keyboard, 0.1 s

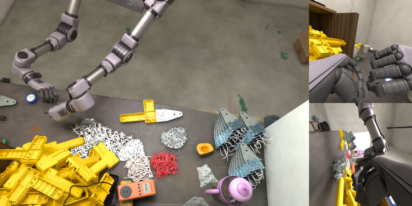R -482 1003 456, 20 59 -78, 91 -40 -7, 0, tips 16 37 108, 21 54 109, 5 44 66, -12 41 59, -27 38 54. L -481 1022 444, -59 68 44, 67 11 74, 0, tips 15 -40 108, 21 -51 109, 5 -45 64, -12 -43 57, -28 -40 52. Base. Camera 1132, 3 91 42, 100 -3 0

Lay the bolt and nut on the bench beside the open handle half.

R> d1 k1 q1 j1
